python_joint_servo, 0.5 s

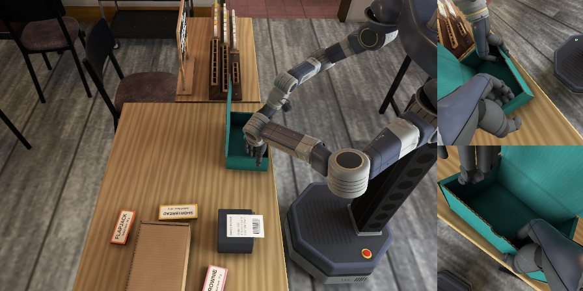R joints 51 40 -89 102 33 -74 44, 441 -89 822, -25 18 -95, 97 12 -23, 0, tips 17 40 124, 21 54 126, 5 51 124, -12 47 122, -28 50 109. L joints 27 85 -103 73 111 -64 -58, 497 78 887, 0 24 -97, 14 96 23, 36, tips 15 -23 124, 20 -74 126, 4 -73 126, -12 -72 122, -27 -73 109. Torso joints 589. Base. Camera 667 824 1843, -2 -65 -76, -100 3 0
right.servo_j([0.896, 0.699, -1.559, 1.773, 0.579, -1.295, 0.774])
right.gripper.move(0.000)
right.move_thumb(0.017, 0.040, 0.124)
right.move_index(0.021, 0.054, 0.126)
right.move_middle(0.005, 0.051, 0.124)
right.move_ring(-0.012, 0.047, 0.122)
right.move_little(-0.028, 0.050, 0.109)
left.servo_j([0.466, 1.485, -1.801, 1.269, 1.930, -1.110, -1.015])
left.gripper.move(0.036)
left.move_thumb(0.015, -0.023, 0.124)
left.move_index(0.020, -0.074, 0.126)
left.move_middle(0.004, -0.073, 0.126)
left.move_ring(-0.012, -0.072, 0.122)
left.move_little(-0.027, -0.073, 0.109)
torso.move(0.589)
base.move(0.000, 0.000, 0.000)

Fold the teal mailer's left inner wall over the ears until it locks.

right.servo_j([0.890, 0.709, -1.546, 1.776, 0.597, -1.311, 0.773])
right.move_thumb(0.021, 0.079, 0.102)
right.move_index(0.019, 0.026, 0.111)
right.move_middle(0.005, 0.043, 0.120)
right.move_ring(-0.011, 0.044, 0.120)
right.move_little(-0.028, 0.049, 0.109)
left.servo_j([0.465, 1.535, -1.801, 1.285, 1.966, -1.122, -0.999])
left.gripper.move(0.032)
left.move_index(0.021, -0.071, 0.126)
left.move_middle(0.004, -0.070, 0.125)
left.move_ring(-0.012, -0.071, 0.122)
torso.move(0.585)
